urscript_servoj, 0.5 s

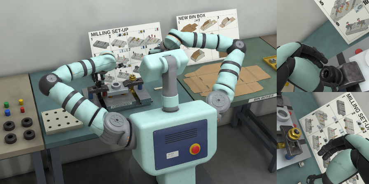R joints 133 75 -83 116 -106 78 -157, 517 -103 204, -1 -1 -100, 86 50 -1, 42, tips 13 12 105, 20 66 105, 6 67 106. L joints 121 74 -81 121 110 -107 127, 542 177 137, 0 -1 -100, -95 -31 1, 42, tips 13 -12 105, 20 -66 105, 5 -67 105. Torso joints 112. Base. Camera -824 523 1135, 74 -30 -60, -35 -94 4
servoj([2.3130, 1.3018, -1.4489, 2.0237, -1.8447, 1.3561, -2.7466]) # right
rq_move(123) # right
set_thumb([0.013, 0.012, 0.105]) # right
set_index([0.020, 0.066, 0.105]) # right
set_middle([0.006, 0.067, 0.106]) # right
servoj([2.1161, 1.2854, -1.4132, 2.1114, 1.9162, -1.8758, 2.2142]) # left
rq_move(122) # left
set_thumb([0.013, -0.012, 0.105]) # left
set_index([0.020, -0.066, 0.105]) # left
set_middle([0.005, -0.067, 0.105]) # left
set_torso([0.112])
set_base([0.000, 0.000, 0.0000])

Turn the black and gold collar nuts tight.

servoj([2.1921, 1.0053, -1.4064, 1.8106, -1.7763, 1.1748, -2.9560]) # right
rq_move(122) # right
servoj([2.2093, 1.2154, -1.5172, 2.0698, 2.0227, -2.0087, 2.4913]) # left
rq_move(121) # left
set_thumb([0.013, -0.012, 0.104]) # left
set_index([0.021, -0.066, 0.105]) # left
set_base([0.000, 0.000, -0.0004])
